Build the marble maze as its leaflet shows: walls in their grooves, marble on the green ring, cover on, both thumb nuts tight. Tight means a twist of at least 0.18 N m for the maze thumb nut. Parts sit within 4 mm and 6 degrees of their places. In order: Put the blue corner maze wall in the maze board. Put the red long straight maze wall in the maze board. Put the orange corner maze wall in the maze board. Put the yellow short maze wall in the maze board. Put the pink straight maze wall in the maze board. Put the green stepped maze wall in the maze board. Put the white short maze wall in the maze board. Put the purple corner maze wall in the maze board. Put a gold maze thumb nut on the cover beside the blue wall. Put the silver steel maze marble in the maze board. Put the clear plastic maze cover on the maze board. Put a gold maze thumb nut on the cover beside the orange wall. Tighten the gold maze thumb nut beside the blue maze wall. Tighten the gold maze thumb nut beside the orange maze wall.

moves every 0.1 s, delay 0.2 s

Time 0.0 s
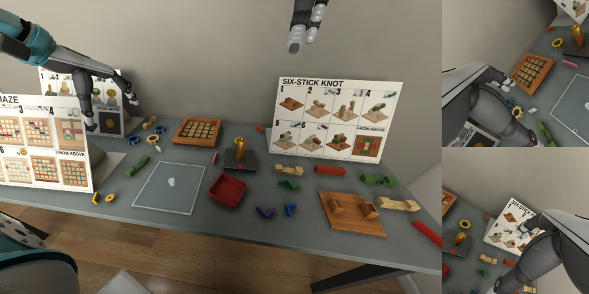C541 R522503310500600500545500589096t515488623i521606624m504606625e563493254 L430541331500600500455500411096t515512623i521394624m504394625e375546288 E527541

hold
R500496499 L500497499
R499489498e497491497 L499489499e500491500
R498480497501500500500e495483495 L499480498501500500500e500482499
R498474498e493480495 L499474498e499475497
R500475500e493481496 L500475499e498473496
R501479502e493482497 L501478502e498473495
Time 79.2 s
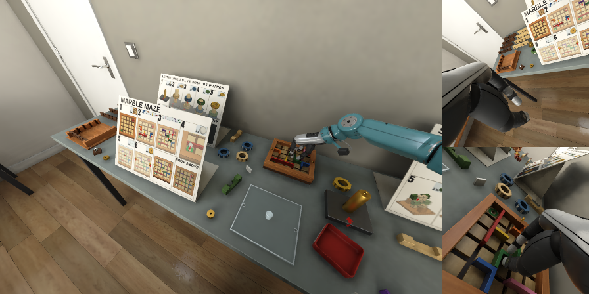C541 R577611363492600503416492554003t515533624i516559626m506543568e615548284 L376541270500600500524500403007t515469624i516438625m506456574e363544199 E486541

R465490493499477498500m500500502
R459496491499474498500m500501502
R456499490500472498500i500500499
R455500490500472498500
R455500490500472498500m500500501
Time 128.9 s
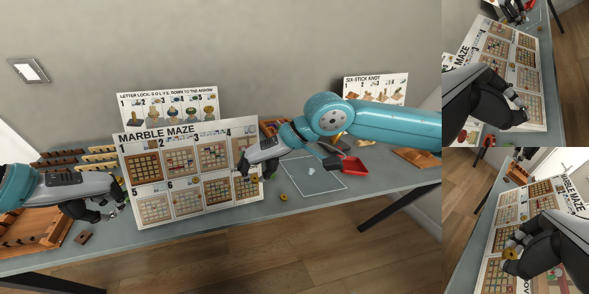C541 R519581311500600500401500511018t516529624i524563625m506562625e609538287 L438576285500600500428500431004t516467625i516441626m507456568e361539224 E486541

B508431509
Lt499495499 B508429509
B509428509
B509428510
B508428510
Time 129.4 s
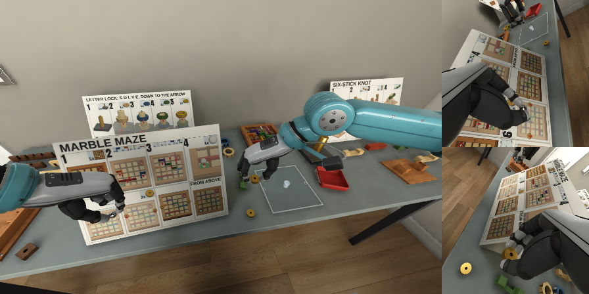C541 R519581311500600500401500511018t516529624i524563625m506562625e612538289 L438576285500600500428500431004t516467625i516441626m507456568e364539225 E486541

B508428509
B508428509
B508429509
B508431509
B508433509
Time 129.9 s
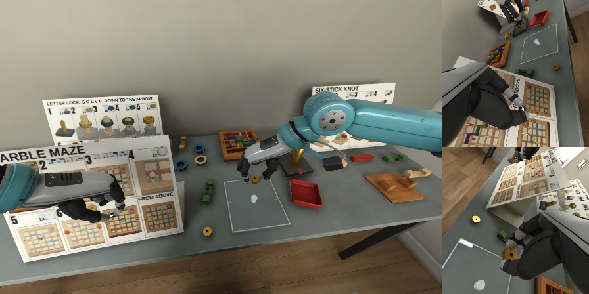C541 R519581311500600500401500511018t516529624i524563625m506562625e608538287 L438576285500600500428500431004t515467625i516441626m507456568e360539224 E486541

B508435509
B508437508
B507440508
B506443508
Lt501495498 B506447507
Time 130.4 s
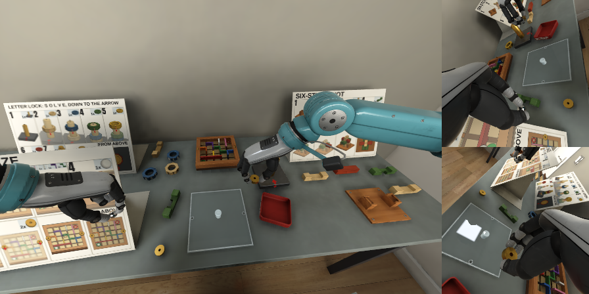C541 R519581311500600500401500511018t516529624i524563625m506562625e608538287 L438576285500600500428500431004t515467625i516441626m507456568e361539224 E486541

B506450506
B505454506
B505459506
Rt500511497i500496499 B504464505
B503468504
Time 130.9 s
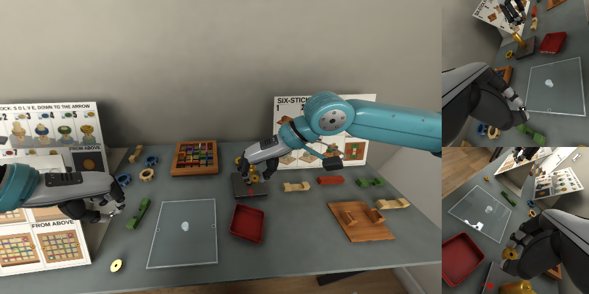C541 R519581311499600500401499511018t516529624i524563625m506562625e609538288 L438576284500600500428500431004t516467624i516441626m507456568e361539224 E486541

B503473503
B503478503
B502483502
B501488501
B501494501
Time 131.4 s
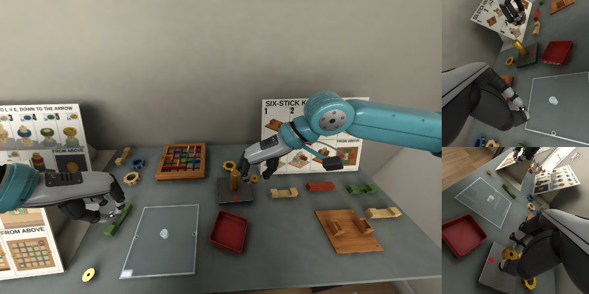C541 R519581311499600500401499511018t515529624i525563625m506562625e610538288 L438576285500600500428500431004t516467624i516441626m507456568e363539225 E486541

hold
hold
hold
hold
hold
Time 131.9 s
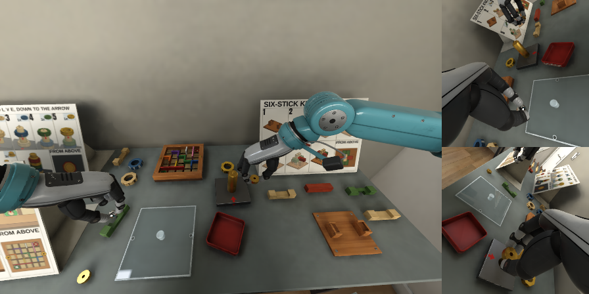C541 R519581311500600500401500511018t515529624i525563625m506562625e612538289 L438576285500600500428500431004t516467624i516441626m507456568e364539225 E486541

hold
L500505511
L500510524499501501500
L501515535497507503500
L501517541495513506500
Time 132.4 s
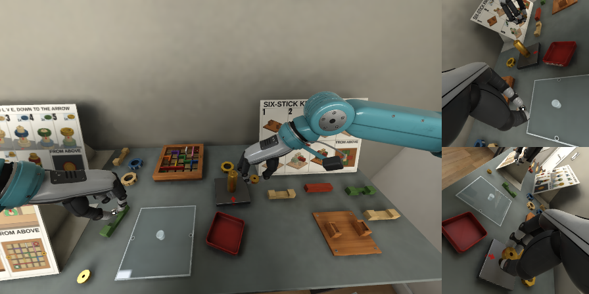C541 R519581311500600500401500511018t515529624i525563625m506562625e611538289 L438577288500600500428500431004t516467624i516441626m507456568e364539226 E486541

L502518544494516509500
L503519546494517510500
L503520547495517511500e533501551
L502520547495517511500e537499548
L502520547496518511500
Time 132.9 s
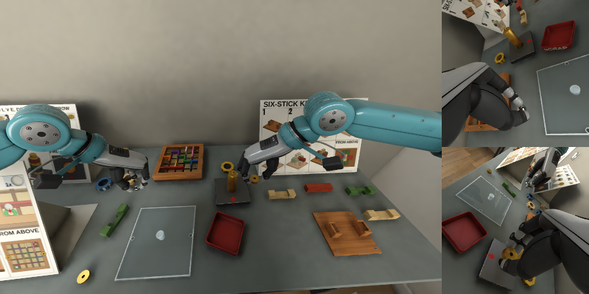C541 R519581311500600500401500511018t515529624i525563625m506562625e611538289 L438587310485599491414483452004t516467624i516441626m507456568e374543250 E486541

Rt501510497m500494497 L502520547497518512500
L502520545498517512500
L502518543499516511500
L501518536500514510500
L501518529501512509500
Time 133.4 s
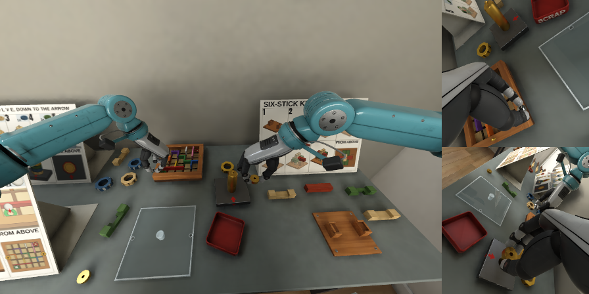C541 R519581311500600500401500511018t516529624i525563625m507562625e611538289 L438597334463593492409462483004t516467624i516441626m507456568e397544273 E486541

L501518518501507506500
L500517509501503503500
L499511504
hold
hold
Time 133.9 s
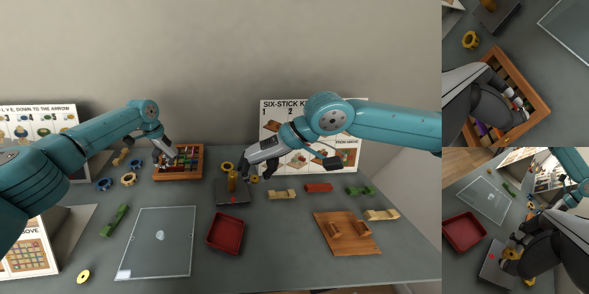C541 R519581311500600500401500511018t516529624i525563625m507562625e611538289 L438606344453588497412453496004t516467624i516441626m507456568e417546282 E486541

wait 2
L500502500
L501505499
L501507499
L500507499
L500507500
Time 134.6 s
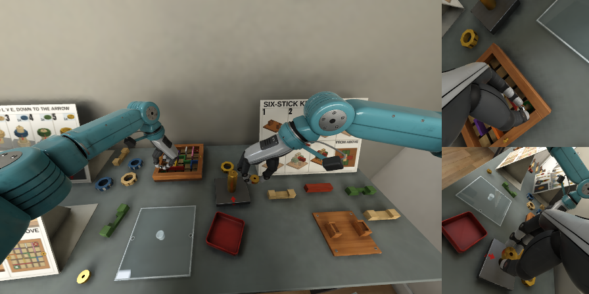C541 R519581311500600500401500511018t516529624i525563625m507562625e611538289 L438607345453588498412453496004t516467624i516441626m507456568e417547282 E486541

L500507500
Rt502511497i499495498m499495498 L501506500
L500504500
L500503500
L500502500
